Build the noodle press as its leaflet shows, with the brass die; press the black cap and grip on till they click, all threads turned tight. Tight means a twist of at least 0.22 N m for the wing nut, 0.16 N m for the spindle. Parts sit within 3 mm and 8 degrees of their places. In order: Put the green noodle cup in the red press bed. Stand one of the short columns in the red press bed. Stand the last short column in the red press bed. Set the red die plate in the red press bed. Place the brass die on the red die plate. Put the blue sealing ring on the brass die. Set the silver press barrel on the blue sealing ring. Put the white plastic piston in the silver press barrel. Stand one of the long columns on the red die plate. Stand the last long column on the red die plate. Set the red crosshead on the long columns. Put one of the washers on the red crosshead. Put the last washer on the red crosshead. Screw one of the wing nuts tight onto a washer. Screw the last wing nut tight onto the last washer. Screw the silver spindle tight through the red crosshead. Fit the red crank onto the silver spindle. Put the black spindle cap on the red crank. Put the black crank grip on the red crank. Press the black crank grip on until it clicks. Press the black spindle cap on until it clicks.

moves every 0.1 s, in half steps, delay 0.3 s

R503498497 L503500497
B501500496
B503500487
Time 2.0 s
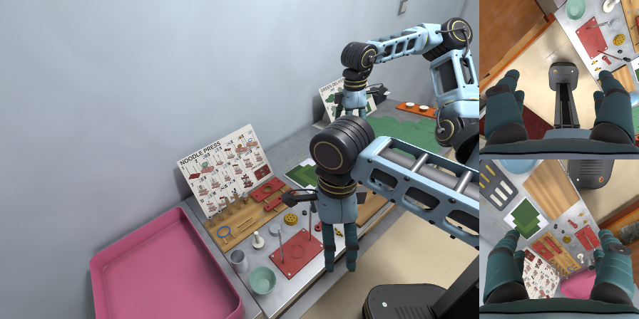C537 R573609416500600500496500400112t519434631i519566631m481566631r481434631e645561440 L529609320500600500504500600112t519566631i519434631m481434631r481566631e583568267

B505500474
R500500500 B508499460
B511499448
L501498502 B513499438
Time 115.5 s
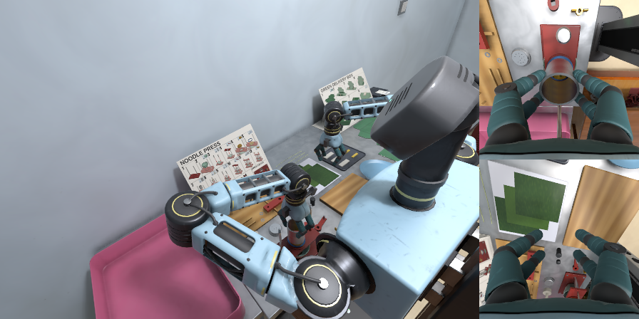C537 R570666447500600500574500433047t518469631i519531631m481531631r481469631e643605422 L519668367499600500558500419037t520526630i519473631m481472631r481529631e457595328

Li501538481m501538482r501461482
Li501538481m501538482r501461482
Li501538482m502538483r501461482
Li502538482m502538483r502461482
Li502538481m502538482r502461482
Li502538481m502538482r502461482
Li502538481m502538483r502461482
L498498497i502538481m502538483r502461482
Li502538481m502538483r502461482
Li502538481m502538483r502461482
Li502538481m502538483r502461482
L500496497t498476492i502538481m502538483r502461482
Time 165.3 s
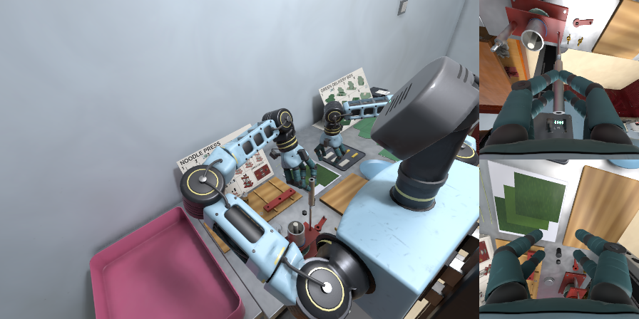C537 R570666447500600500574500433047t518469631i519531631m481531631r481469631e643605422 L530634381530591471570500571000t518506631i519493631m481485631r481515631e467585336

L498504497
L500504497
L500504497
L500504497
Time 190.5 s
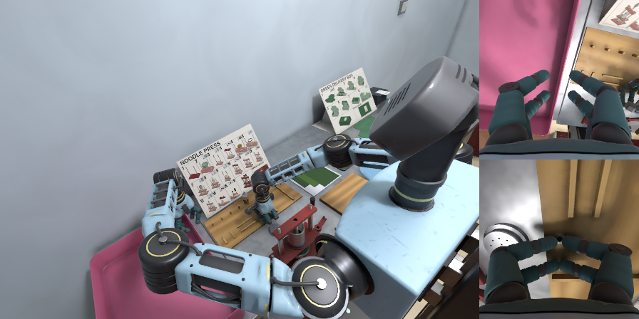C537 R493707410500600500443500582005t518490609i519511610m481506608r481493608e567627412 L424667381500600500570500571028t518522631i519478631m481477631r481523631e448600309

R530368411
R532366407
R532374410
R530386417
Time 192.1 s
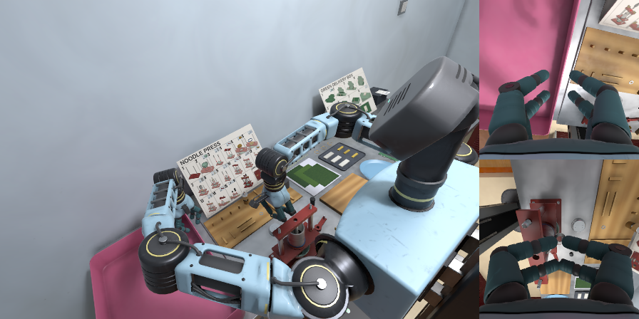C537 R506653368500600500443500582005t518491609i519511610m481506608r481493608e567600414 L424667381500600500570500571028t518522631i519478631m481477631r481523631e448600309

R511522474
R506530485
R504524495
R503514498
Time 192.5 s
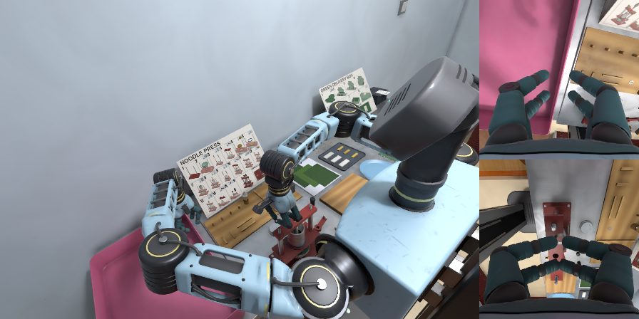C537 R509651361500600499443501582005t518491609i519511610m481506608r481493608e565600412 L424667381500600500570500571028t518522631i519478631m481477631r481523631e448600309

R503506500
hold
R503502500
hold
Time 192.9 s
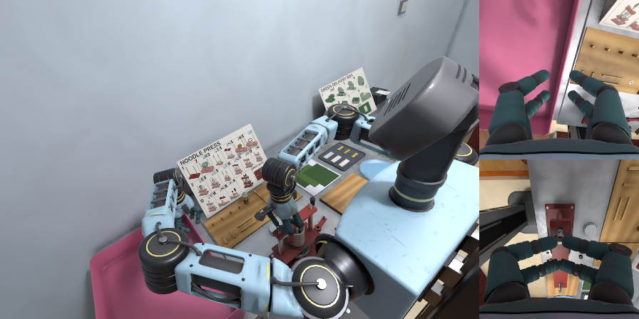C537 R509655359500600499443501582005t518491609i519511610m481506608r481493608e565601412 L424667381500600500570500571028t518522631i519478631m481477631r481523631e448600309

hold
hold
hold
R504502499
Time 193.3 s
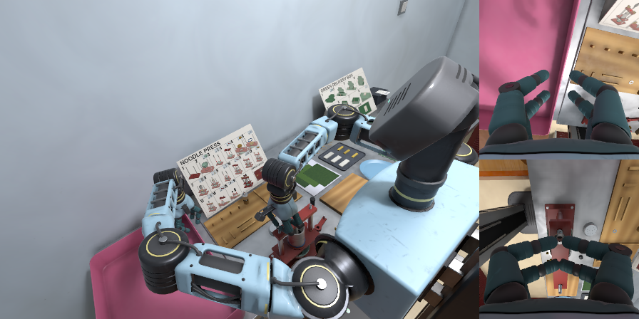C537 R509655360500600499443501582005t518491609i519511610m481506608r481493608e565601412 L424667381500600500570500571028t518522631i519478631m481477631r481523631e448600309

R503504500
hold
R503504500
R503504498
R503506498
R503506498
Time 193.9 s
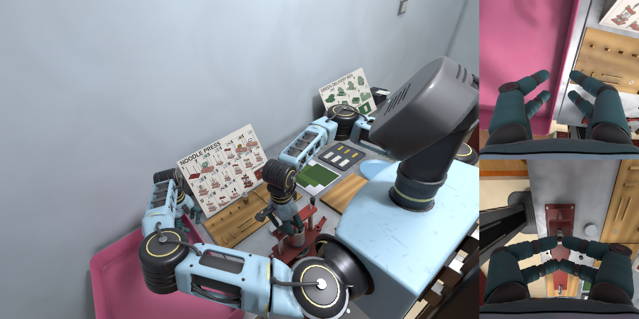C537 R509656360500600499443501582005t518491609i519511610m481506608r481493608e565602412 L424667381500600500570500571028t518522631i519478631m481477631r481523631e448600309

R503506500
R503504500
R503504500
hold
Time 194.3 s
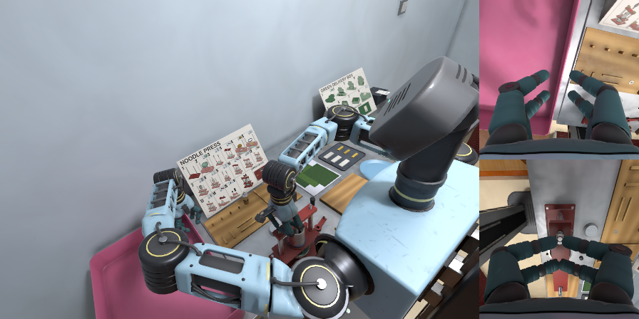C537 R509657359500600499443501582005t518491609i519511610m481506608r481493608e565602412 L424667381500600500570500571028t518522631i519478631m481477631r481523631e448600309

hold
hold
R503508500
R503516500
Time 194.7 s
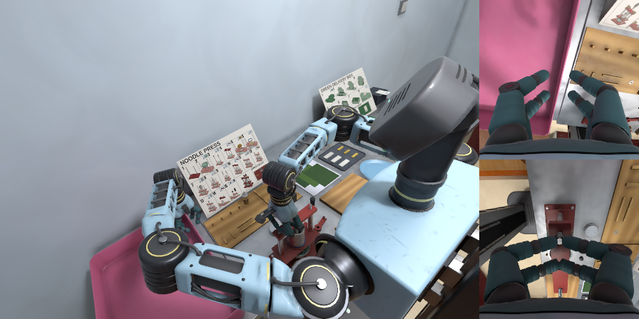C537 R509658360500600499443501582005t518491609i519511610m481506608r481493608e565602412 L424667381500600500570500571028t518522631i519478631m481477631r481523631e448600309

R503522500
R503522500
hold
hold
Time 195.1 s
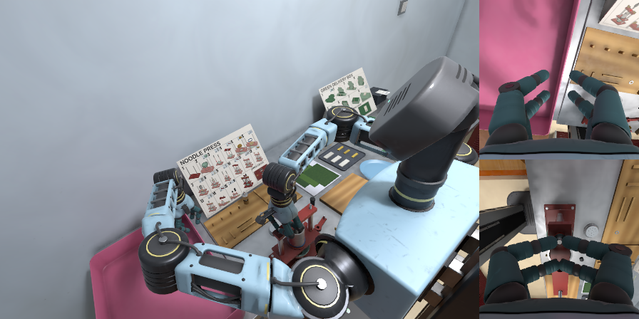C537 R509660360500600499443501582005t518490609i519511610m481506608r481493608e565603412 L424667381500600500570500571028t518522631i519478631m481477631r481523631e448600309

R504504499
hold
hold
hold
hold
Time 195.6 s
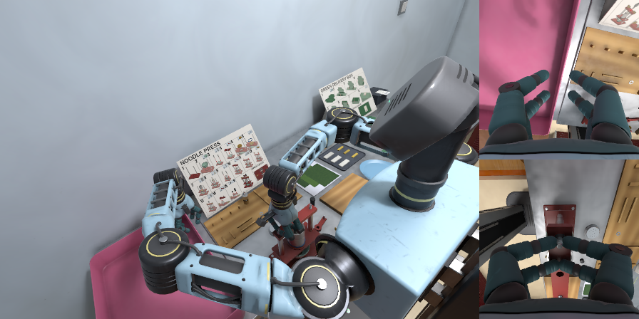C537 R509661360499600499443501582005t518490609i519511609m481506608r481493608e565604412 L424667381500600500570500571028t518522631i519478631m481477631r481523631e448600309

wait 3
R503502500t500502499i500496498m500499499r500501499
R503500500t500501500i500499500m500499500r500501500
Rt500498500i500502500m500502500r500498500
R503498500t500496500i500504500m500504500r500496500
R503480500t500491500i500509500m500510500r500491500
R503458500t500491500i500510500m500509501r500491501
R502442503t500495500i500504500m500507501r500493501
R500440510t500499500r500496501
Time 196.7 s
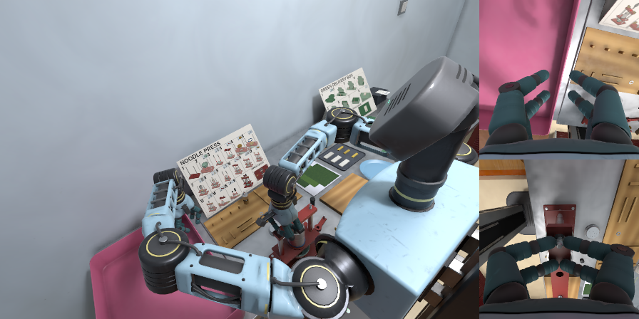C537 R509661360500600499443501582013t518486609i519515609m481511608r481490608e565604412 L424667381500600500570500571028t518522631i519478631m481477631r481523631e448600309

R497456520i500498500
R494480532
R489508549m500501500
R486528564
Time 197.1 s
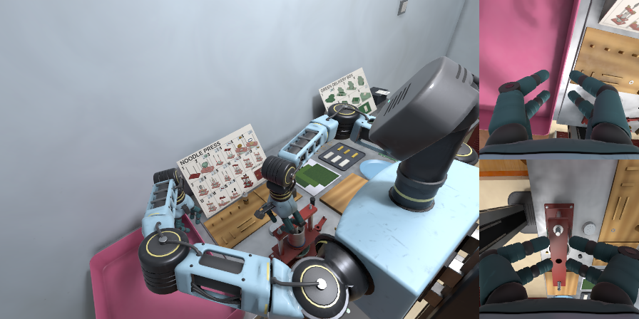C537 R508651361500600499443501582022t518481609i519519609m481517609r481483609e566600412 L424666381500600500570500571028t518522631i519478631m481477631r481523631e448600309

R485536567
R486538561
R487536553
R489538551
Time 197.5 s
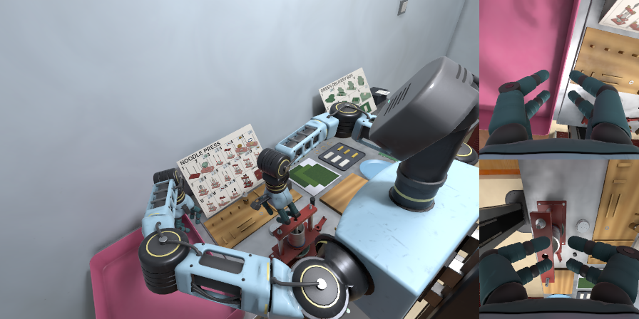C537 R506654370500600498443501582021t518482609i519518609m481518609r481483609e569602415 L424667381500600500570500571028t518522631i519478631m481477631r481523631e448600309

R484554568
R478572587503500500500
R475590602
R474598611
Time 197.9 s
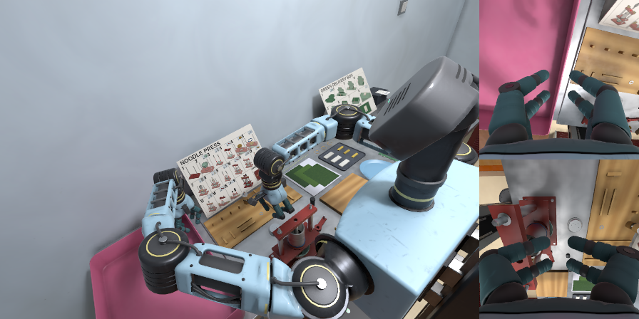C537 R503661380500600498443501582021t518482609i519518609m481518609r481483609e571605417 L424667381500600500570500571028t518522631i519478631m481477631r481523631e448600309

R472604612
R472606612
R474604611
R476602604504500502500
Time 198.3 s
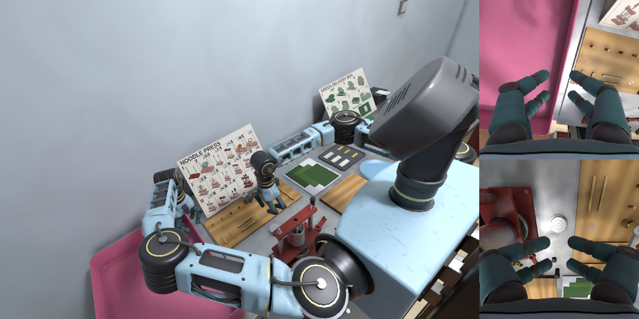C537 R498677398501600499443501582021t518482609i519518609m481518609r481483609e572613418 L424667381500600500570500571028t518522631i519478631m481477631r481523631e448600309

R482594582
R489584554
R493564528
R499544511
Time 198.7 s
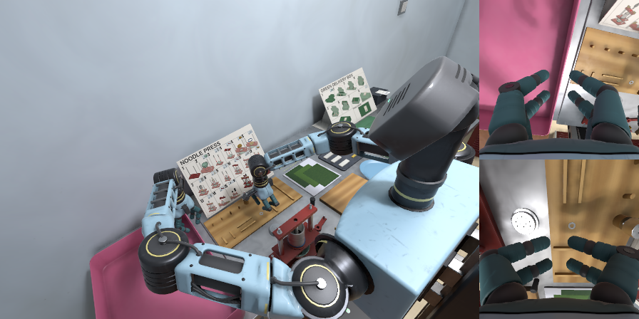C537 R494694415501600499443501582021t518482609i519518609m481518609r481483609e568622414 L424667381500600500570500571028t518522631i519478631m481477631r481523631e448600308

R501524502
hold
hold
R502500499
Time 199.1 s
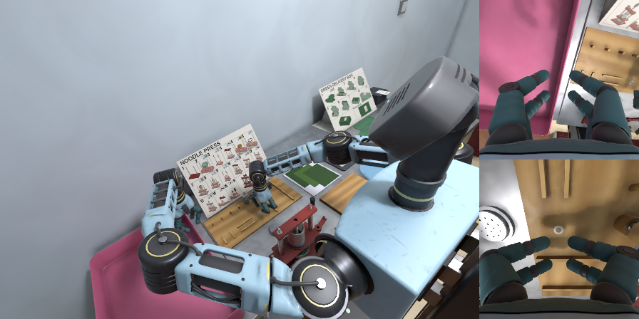C537 R493703419501600500443500582021t518482609i519518609m481518609r481483609e566627411 L424667381500600500570500571028t518522631i519478631m481477631r481523631e448600308

hold
hold
hold
R504512499
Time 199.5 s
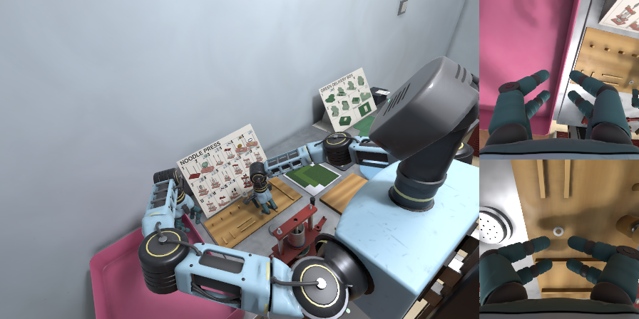C537 R493704419500600500443500582021t518482609i519518609m481518609r481483609e566627411 L424667381500600500570500571028t518522631i519478631m481477631r481523631e448600308

R504526499498500501500
R504534499
R502530499
R502520499
hold
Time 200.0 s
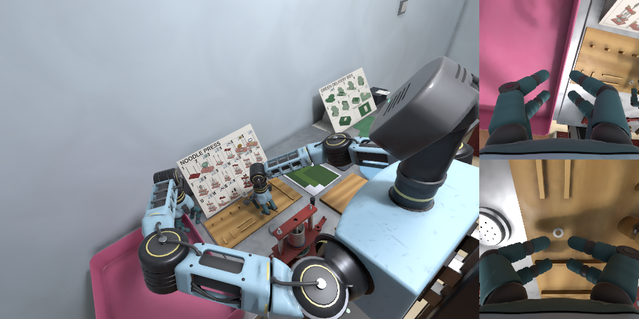C537 R493707419500600500443500582021t518482609i519518609m481518609r481483609e565629410 L424667381500600500570500571028t518522631i519478631m481477631r481523631e448600308

hold
Rt500505500i500495500m500495500r500505500
hold
Rt500505500i500495500r500505500
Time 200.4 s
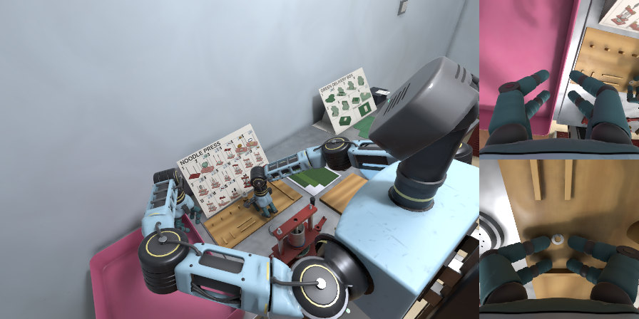C537 R492710419500600500443500582021t518482609i519518609m481518609r481483609e565630408 L424667381500600500570500571028t518522631i519478631m481477631r481523631e448600308

Rt500505500i500495500m500495500r500505500
Rt500505500i500495500m500495500r500505500
Rt500505500i500495500r500505500
Rt500500501i500500501m500495500r500505500
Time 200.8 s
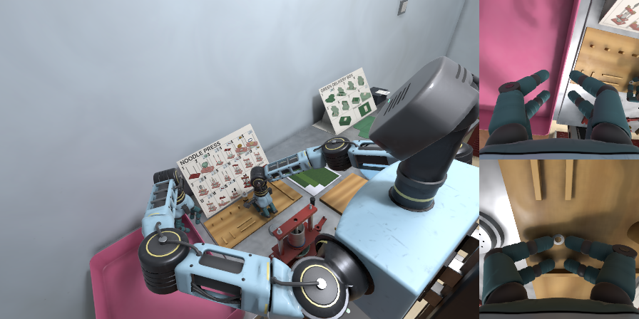C537 R492710419500600500443500582010t518487609i519513609m481513609r481487609e565630408 L424667381500600500570500571028t518522631i519478631m481477631r481523631e448600309

Rm500495501r500505501
Rt500499499i500500499r500504500
Rt500502499i500497498m500499499r500501499
Rt500504498i500494497m500497497r500503497
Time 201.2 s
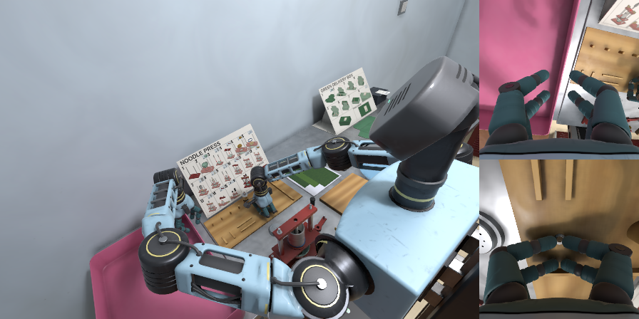C537 R492710419500600500443500582006t518490610i519512610m481508609r481493609e565630408 L424666381500600500570500571028t518522631i519478631m481477631r481523631e448600309

hold
Rr500503497
hold
hold
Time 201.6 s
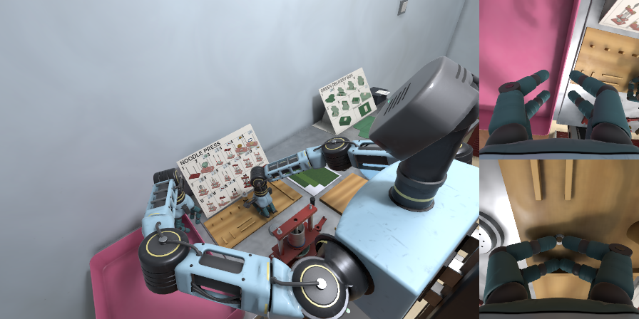C537 R492710419500600500443500582006t518490609i519511610m481507609r481494608e565630408 L424667381500600500570500571028t518522631i519478631m481477631r481523631e448600309

R504488499
R504472499
R504442499
R503416500
R502412499
R504424499
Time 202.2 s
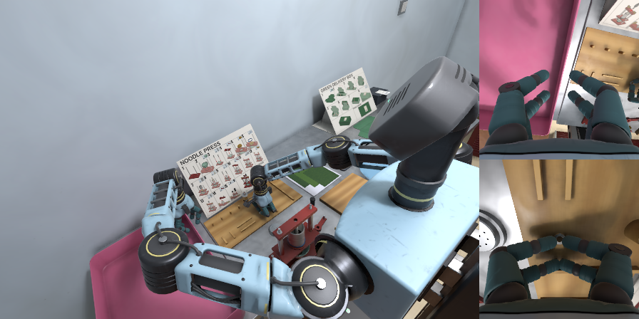C537 R493706419500600500443500582006t518490609i519512610m481507609r481494608e566628410 L424667381500600500570500571028t518522631i519478631m481477631r481523631e448600309

R503452498
hold
hold
hold
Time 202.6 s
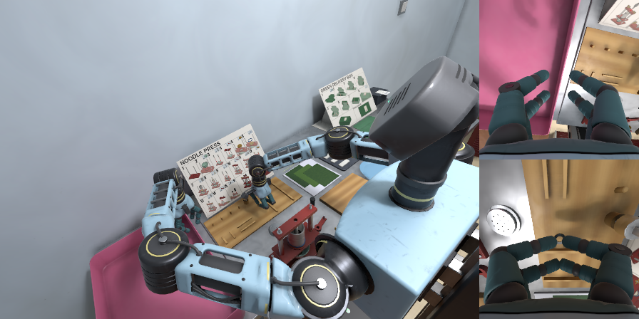C537 R493693419499600500443500582006t518490609i519512610m481507609r481494608e568622414 L424667381500600500570500571028t518522631i519478631m481477631r481523631e448600308

hold
R504498499 B497497505
B490488518
B480475537
B472463553
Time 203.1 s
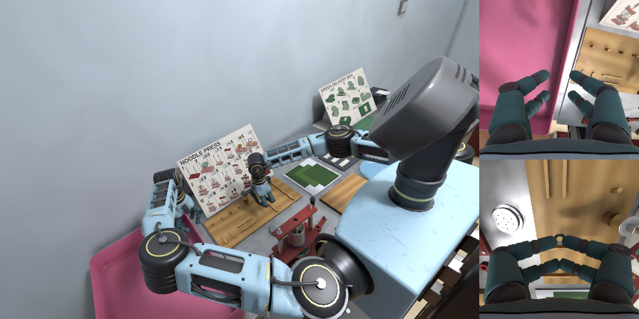C537 R492693419500600500443500582006t518490609i519512610m481507609r481494608e568621414 L424667381500600500570500571028t518522631i519478631m481477631r481523631e449600308

B467456562
B466456562
B470462555
B478472540
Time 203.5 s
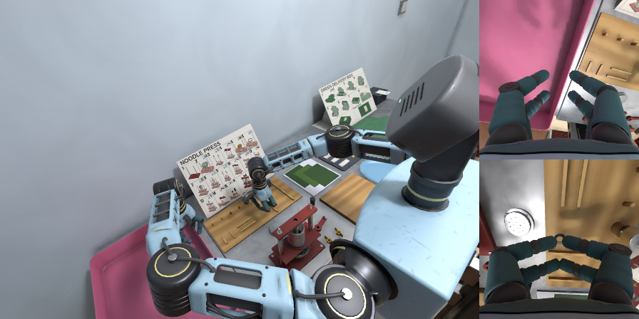C537 R495693408500600500434500575006t518490609i519512610m481507609r481494608e572621413 L431667363500600500561500579028t518522631i519478631m481477631r481523631e467600291

B489485522
hold
hold
hold
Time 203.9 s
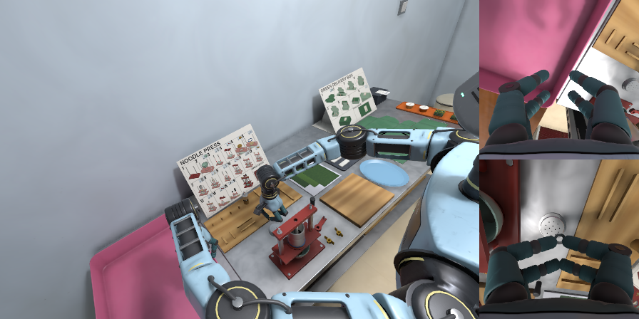C537 R502692396500600500424500565006t518490609i519512610m481507609r481494608e575621410 L445666342500600500550500587028t518522631i519478631m481477631r481523631e487600278

hold
Ri500494495m500498498
hold
hold
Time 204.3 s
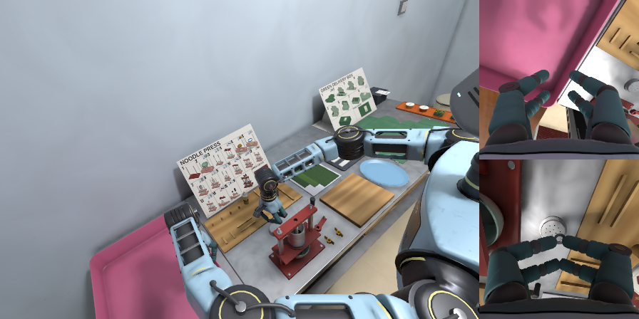C537 R500693396500600500424500565006t518490609i519512610m481507609r481494608e575621411 L444667342500600500549500587028t518522631i519478631m481477631r481523631e486600278

hold
hold
hold
hold
